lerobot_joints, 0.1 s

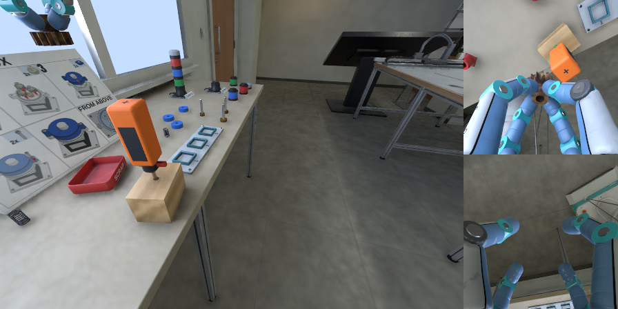R joints 63 103 -53 108 107 -94 -80, 362 -489 1178, -1 -1 -100, -23 97 -1, 62, tips 0 -37 123, 37 0 123, 0 38 123, -38 0 123. L joints 94 62 -71 113 -73 92 71, 401 201 1174, -1 0 -100, 100 1 -1, 11, tips 0 12 122, 13 0 123, 0 -13 123, -11 0 123. Torso joints 550. Base. Head 0 35. Camera 164 0 1161, 82 0 -58, 0 -100 0
{"right_j1.pos": 63.3, "right_j2.pos": 103.2, "right_j3.pos": -52.9, "right_j4.pos": 108.1, "right_j5.pos": 107.0, "right_j6.pos": -94.0, "right_j7.pos": -79.8, "right_grip.pos": 49, "right_thumb_x.pos": 0.0, "right_thumb_y.pos": -37.4, "right_thumb_z.pos": 122.9, "right_index_x.pos": 37.4, "right_index_y.pos": 0.0, "right_index_z.pos": 123.0, "right_middle_x.pos": 0.0, "right_middle_y.pos": 37.9, "right_middle_z.pos": 122.9, "right_ring_x.pos": -37.8, "right_ring_y.pos": 0.0, "right_ring_z.pos": 123.0, "left_j1.pos": 93.5, "left_j2.pos": 62.3, "left_j3.pos": -71.4, "left_j4.pos": 112.6, "left_j5.pos": -73.1, "left_j6.pos": 92.5, "left_j7.pos": 71.2, "left_grip.pos": 9, "left_thumb_x.pos": 0.0, "left_thumb_y.pos": 11.8, "left_thumb_z.pos": 122.4, "left_index_x.pos": 12.6, "left_index_y.pos": 0.0, "left_index_z.pos": 122.8, "left_middle_x.pos": 0.0, "left_middle_y.pos": -12.6, "left_middle_z.pos": 123.4, "left_ring_x.pos": -11.5, "left_ring_y.pos": 0.0, "left_ring_z.pos": 123.3, "t1.pos": 550.2, "forward.pos": 0.0, "left.pos": 0.0, "turn_left.pos": 0.0, "pan.pos": 0.1, "tilt.pos": 35.1}

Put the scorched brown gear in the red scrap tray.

{"right_j1.pos": 63.4, "right_j2.pos": 102.6, "right_j3.pos": -52.9, "right_j4.pos": 107.9, "right_j5.pos": 106.7, "right_j6.pos": -94.4, "right_j7.pos": -79.6, "right_grip.pos": 50, "right_thumb_x.pos": 0.0, "right_thumb_y.pos": -37.5, "right_thumb_z.pos": 122.6, "right_index_x.pos": 37.5, "right_index_y.pos": 0.0, "right_index_z.pos": 123.0, "right_middle_x.pos": 0.0, "right_middle_y.pos": 38.4, "right_middle_z.pos": 123.2, "right_ring_x.pos": -38.5, "right_ring_y.pos": 0.0, "right_ring_z.pos": 123.2, "left_j1.pos": 92.6, "left_j2.pos": 62.8, "left_j3.pos": -71.7, "left_j4.pos": 111.9, "left_j5.pos": -73.9, "left_j6.pos": 92.2, "left_j7.pos": 69.8, "left_grip.pos": 0, "left_thumb_x.pos": 0.0, "left_thumb_y.pos": 3.8, "left_thumb_z.pos": 117.7, "left_index_x.pos": -0.4, "left_index_y.pos": 2.0, "left_index_z.pos": 115.8, "left_middle_x.pos": 1.0, "left_middle_y.pos": -0.6, "left_middle_z.pos": 117.1, "left_ring_x.pos": 2.6, "left_ring_y.pos": 2.0, "left_ring_z.pos": 115.2, "t1.pos": 550.2, "forward.pos": 3.0, "left.pos": -0.1, "turn_left.pos": 0.7, "pan.pos": 0.2, "tilt.pos": 35.1}
